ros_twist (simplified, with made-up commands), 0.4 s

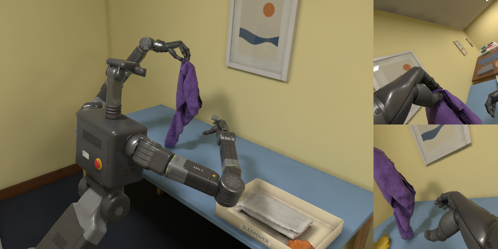R 528 -102 1011, 5 90 -43, 96 7 26, 72, tips 15 3 125, 21 90 125, 4 91 125, -12 91 122, -28 92 108. L 549 107 1315, 37 -64 -68, -34 58 -74, 4, tips 17 -34 125, 22 -52 126, 3 -52 126, -13 -47 122, -28 -49 109. Base. Camera -680 -1166 1721, 64 66 -40, 72 -69 3

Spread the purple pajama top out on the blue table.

right_twist: {linear: {x: 0.016, y: 0.006, z: -0.015}, angular: {x: 0.26, y: 0.35, z: -0.08}}
right_gripper: {position: 0.073}
right_thumb: {thumb_x: 0.000, thumb_y: 0.000, thumb_z: 0.000}
right_index: {index_x: 0.000, index_y: 0.000, index_z: 0.000}
right_middle: {middle_x: 0.000, middle_y: 0.000, middle_z: 0.000}
right_ring: {ring_x: 0.000, ring_y: 0.000, ring_z: 0.000}
right_little: {little_x: 0.000, little_y: 0.000, little_z: 0.000}
left_twist: {linear: {x: -0.008, y: -0.001, z: 0.022}, angular: {x: 0.00, y: -0.02, z: -0.28}}
left_gripper: {position: 0.000}
left_thumb: {thumb_x: 0.000, thumb_y: 0.000, thumb_z: 0.000}
left_index: {index_x: 0.000, index_y: 0.000, index_z: 0.000}
left_middle: {middle_x: 0.000, middle_y: 0.000, middle_z: 0.000}
left_ring: {ring_x: 0.000, ring_y: 0.000, ring_z: 0.000}
left_little: {little_x: 0.000, little_y: 0.000, little_z: 0.000}
cmd_vel: {linear: {x: 0.000, y: 0.000}, angular: {z: 0.000}}
